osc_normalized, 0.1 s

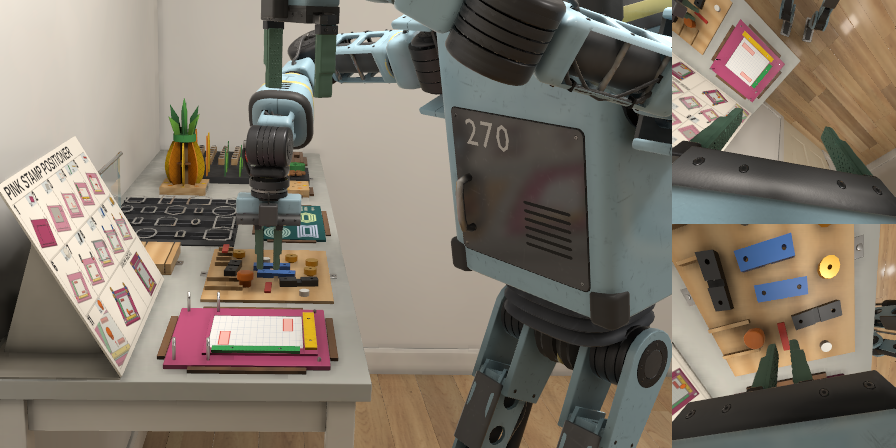R 271 -396 876, 0 0 -100, -86 51 0, 17. L 430 -43 1228, 0 0 -100, 0 100 0, 110. Base. Camera 978 879 1325, -54 -81 -25, -84 55 4

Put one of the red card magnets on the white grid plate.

[0.000, 0.000, -0.019, 0.000, 0.000, 0.000, 0.68, 0.000, 0.000, 0.000, 0.000, 0.000, 0.000, -1.00, 0.000, 0.000, 0.000]
